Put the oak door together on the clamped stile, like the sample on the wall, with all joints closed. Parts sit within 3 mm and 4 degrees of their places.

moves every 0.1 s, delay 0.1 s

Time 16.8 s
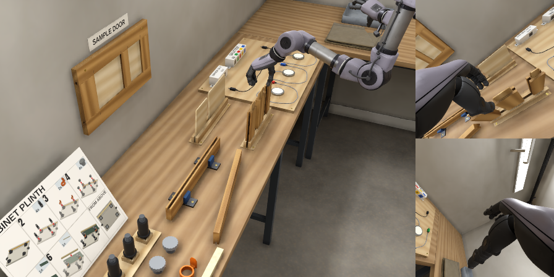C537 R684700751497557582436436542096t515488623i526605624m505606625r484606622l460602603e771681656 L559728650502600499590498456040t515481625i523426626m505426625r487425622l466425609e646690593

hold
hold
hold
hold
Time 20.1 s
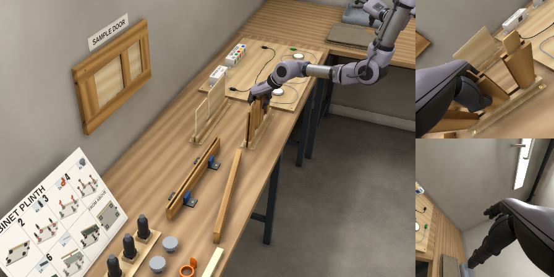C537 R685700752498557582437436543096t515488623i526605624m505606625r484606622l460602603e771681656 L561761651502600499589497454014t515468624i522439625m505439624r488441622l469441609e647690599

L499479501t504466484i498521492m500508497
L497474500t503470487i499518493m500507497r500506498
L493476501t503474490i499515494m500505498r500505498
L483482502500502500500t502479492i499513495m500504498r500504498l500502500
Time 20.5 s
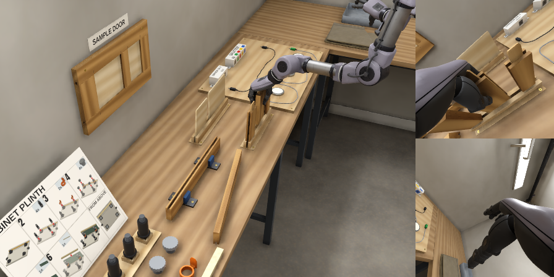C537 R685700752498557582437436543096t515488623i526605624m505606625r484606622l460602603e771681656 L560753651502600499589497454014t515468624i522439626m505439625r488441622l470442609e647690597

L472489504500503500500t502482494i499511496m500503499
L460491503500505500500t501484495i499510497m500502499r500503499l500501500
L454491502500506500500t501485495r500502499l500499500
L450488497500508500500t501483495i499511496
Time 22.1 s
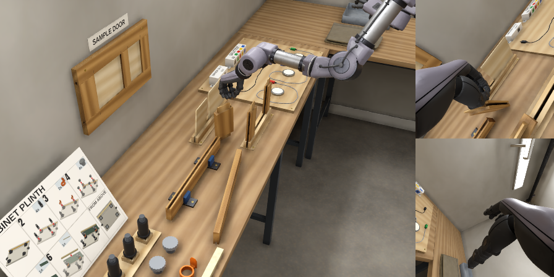C537 R685700752498557582437436543096t515488623i526605624m505606625r484606622l460602603e771681656 L531739634501600498568498427002t515459622i521443624m505442624r488441621l469439609e618679582

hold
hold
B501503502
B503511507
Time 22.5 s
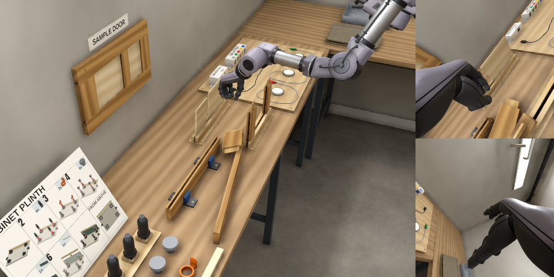C537 R685700752498557582437436543096t515488623i526605624m505606625r484606622l460602603e771681656 L531739634501600498568498427011t515466624i522440625m505440625r488440622l469439609e618679582

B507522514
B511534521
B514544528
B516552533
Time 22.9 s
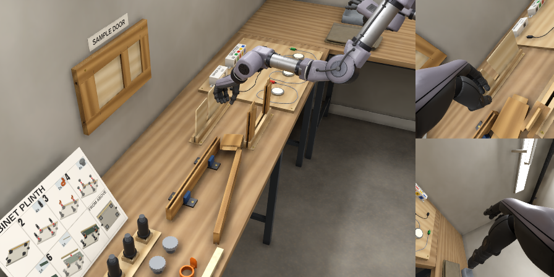C537 R670700745494557582435436540096t515488623i526605624m505606625r484606622l460602603e758681653 L522739621501600498571498430011t515466624i522440625m505440625r488440622l469439609e610679571

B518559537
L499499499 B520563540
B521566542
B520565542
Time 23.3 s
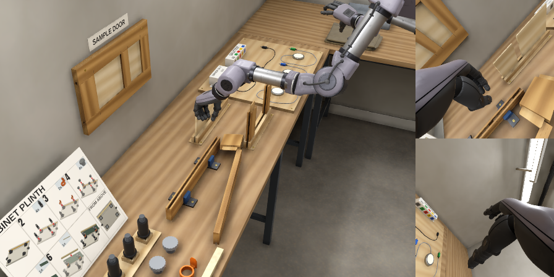C537 R635700727485557581431436533096t515488623i526605624m505606625r484606622l460602603e732681645 L502739588502600498579498438011t515466624i522440625m505440625r488440622l469439609e594679546

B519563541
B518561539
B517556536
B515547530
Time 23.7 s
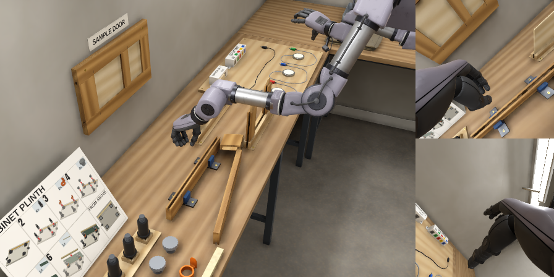C537 R601701704476557579428436525096t515488623i526605624m505606625r484606622l460602603e707681634 L484739550502600499585498448011t515466624i522440625m505440625r488440622l469439609e582679520

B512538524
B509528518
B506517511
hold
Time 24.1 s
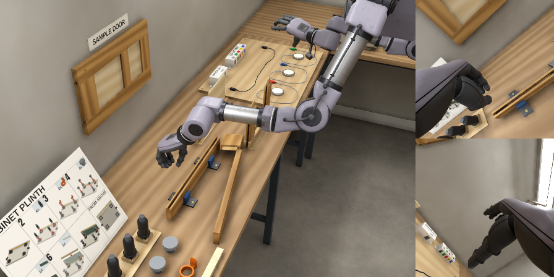C537 R583701689471557577426436520096t515488623i526605624m505606625r484606622l460602603e696681627 L477739528502600499588498453011t515466624i522440625m505440625r488440622l469439609e576679507

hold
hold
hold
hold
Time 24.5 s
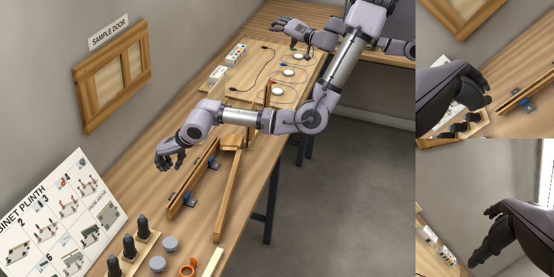C537 R583700689471557577426436520096t515488623i526605624m505606625r484606622l460602603e696681628 L477739528502600499589498454011t515466624i522440625m505440625r488440622l469439609e576679507

hold
L505496500501501501500t500504500i500497500m500497500r500497500l499497500
L511494499503503501500t500507500i501493500m500494500r499493500l499494500
L523499498505506502500t500510500i501491500m500491500r499491500l498491500
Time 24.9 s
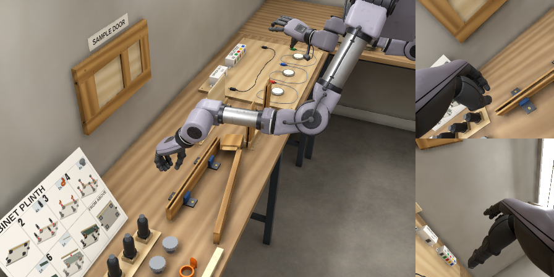C537 R583700689471557577426436519096t515488623i526605624m505606625r484606622l460602603e696681628 L478738528501600500588499453014t515468624i522439625m505438625r488438622l469437609e579679505

L534506499508509504500t500511500i501489500m500490500r499490500l498490500
L545512499510511506500t500511500i501489500m500489500r499489500l498490500
L550514498512513507500t500511500i501489500m500489500r499489500l498491500
L553514497513514507500t500509500i501492500m500491500r499492500l499493500
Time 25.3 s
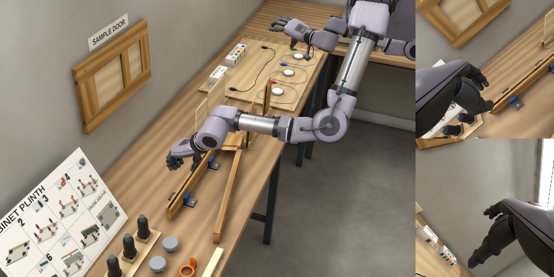C537 R583700689471557577426436519096t515488623i526605624m505606625r484606622l460602603e696681628 L493741528495599511581510442041t515481624i523425625m505425625r487425622l466424609e593676489

L553514497512513508500l499495500
L551514498511513508500r500498500
L549515498511513508500
L548514498511512509500
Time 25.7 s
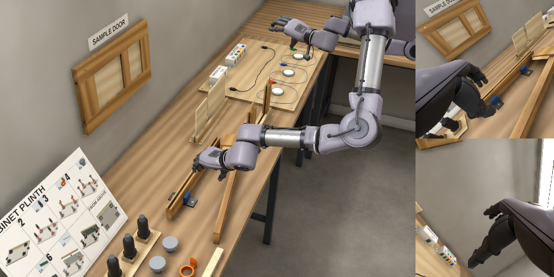C537 R583701689471557577426436519096t515488623i526605624m505606625r484606622l460602603e696681628 L514746527488595528566529431054t514488624i524419625m505418625r486419622l465418609e603667476

L550514498510512509500
L551514498510512510500
L550514498510512511500
L548513498510511512500
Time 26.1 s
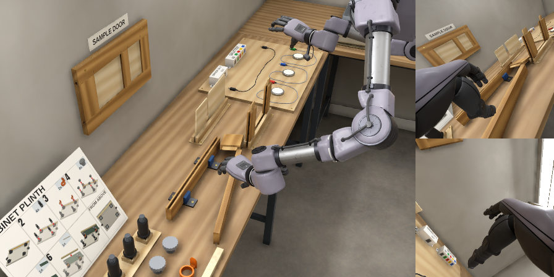C537 R583700689471557577426436520096t515488623i526605624m505606625r484606622l460602603e696681627 L534752527481588544549547426055t514488624i524419625m505418625r486419622l465418609e608664472

L542511499509510511500
L533513499507508508500
L521514499504505504500
L509511501502502502500
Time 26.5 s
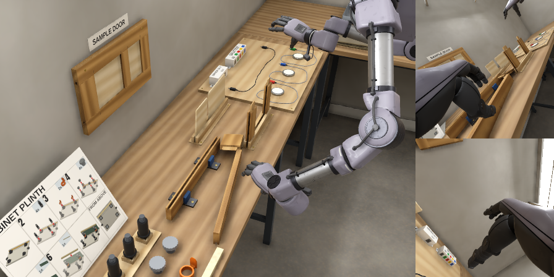C537 R583700689471557577426436520096t515488623i526605624m505606625r484606622l460602603e696681627 L550757527476580555532560427055t514488624i524419625m505418625r486419622l465418609e612668476

hold
hold
L500500499
hold
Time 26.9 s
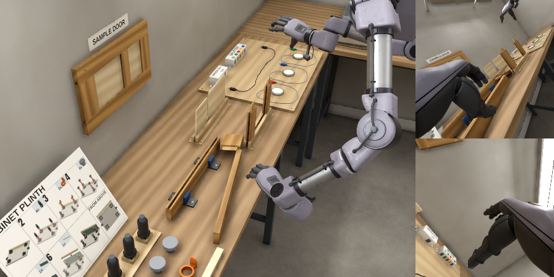C537 R583700689471557577426436520096t515488623i526605624m505606625r484606622l460602603e696681627 L551759527476579556531562427055t514488624i524419625m505418625r486419622l465418609e612669478

B500500496
B501501486
B502503473
B503506460
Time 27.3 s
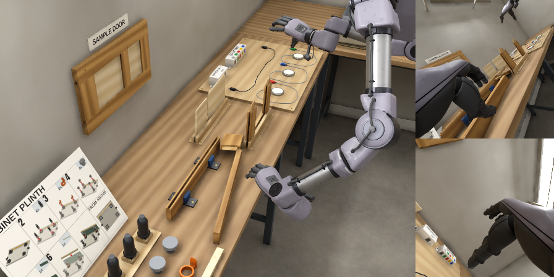C537 R585700690473557577426436521096t515488623i526605624m505606625r484606622l460602603e697681625 L550759529477579557529561427055t514488624i524419625m505418625r486419622l465418609e607669479

B503507450
B504508439
B505509431
B506510424
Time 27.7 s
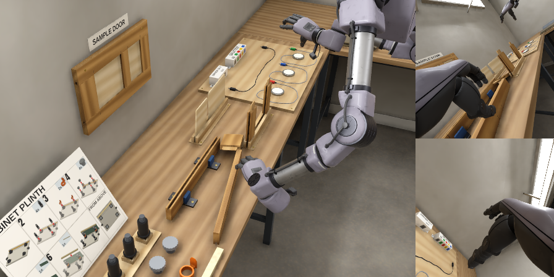C537 R600700696485557581431436532096t515488623i526605624m505606625r484606622l460602603e701681613 L540759542486579560518561423055t514488624i524419625m505418625r486419622l465418609e587669484

B506511422
B506511420
B506511420
B506510425
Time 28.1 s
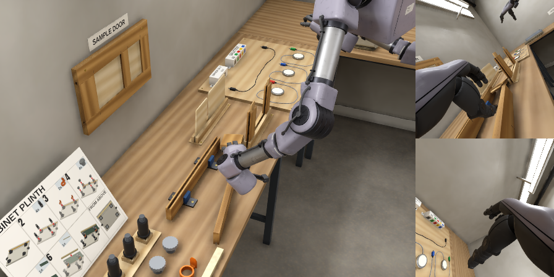C537 R622701700503557582440436547096t515488623i526605624m505606625r484606622l460602603e702681597 L529759563500579561500561421055t514488624i524419625m505418625r486419622l465418609e562669496

B505509428
B504508435
L501500500 B504507445
B503506455
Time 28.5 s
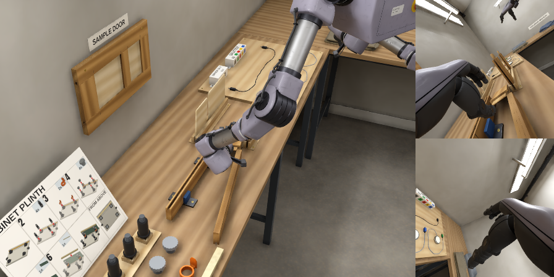C537 R643700699519557580450436558096t515488623i526605624m505606625r484606622l460602603e700681583 L525759584512579560484561423055t514488624i524419625m505418625r486419622l465418609e544669510

B502505468
B501503480
hold
hold
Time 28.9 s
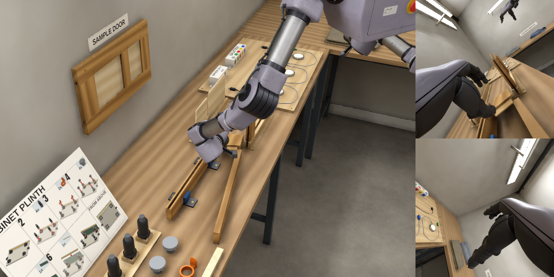C537 R651700697526557578455436562096t515488623i526605624m505606625r484606622l460602603e699681578 L523759592517579559478561424055t514488624i524419625m505418625r486419622l465418609e538669516

hold
hold
hold
L502510502
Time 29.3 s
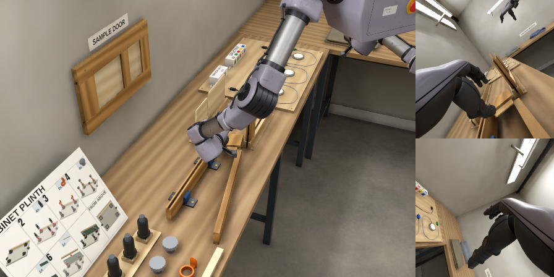C537 R651700698526557578455436562096t515488623i526605624m505606625r484606622l460602603e699681578 L524759592517579559478561424055t514488624i524419625m505418625r486419622l465418609e539669516

L504520504500499500500
L506527507
L506527508500499500500
L507523511
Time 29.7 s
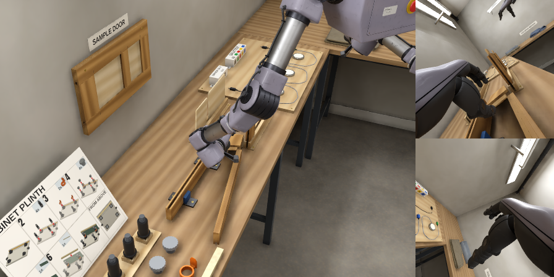C537 R651700697526557578455436562096t515488623i526605624m505606625r484606622l460602603e699681578 L526768595517579560479562424055t514488624i524419625m505418625r486419622l465418609e542677525

L507517514
L506513515
L504510515
L504508515
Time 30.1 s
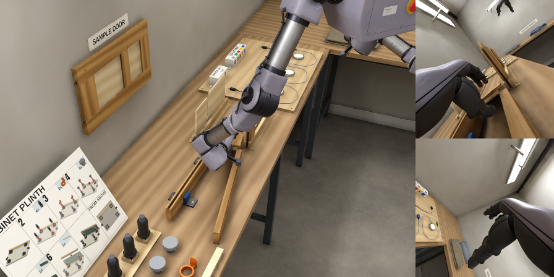C537 R651700698526557578455436562096t515488623i526605624m505606625r484606622l460602603e699681578 L528774601516579560479562424055t514488624i524419625m505418625r486419622l465418609e543681534

L504507515
L504506514
L503505514
L501499512500499500500
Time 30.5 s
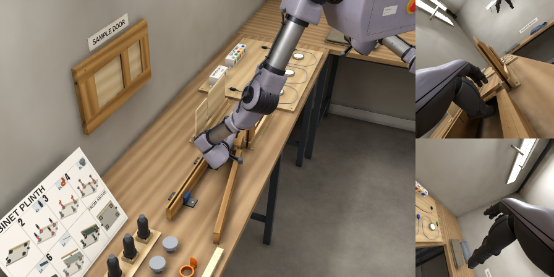C537 R651700698526557578455436562096t515488623i526605624m505606625r484606622l460602603e699681578 L530777607516579560479562424055t514488624i524419625m505418625r486419622l465418609e544683540

L501492509500498500500
L501487505499497500500t501499500
L500485505499497500500
L500484506500496500500
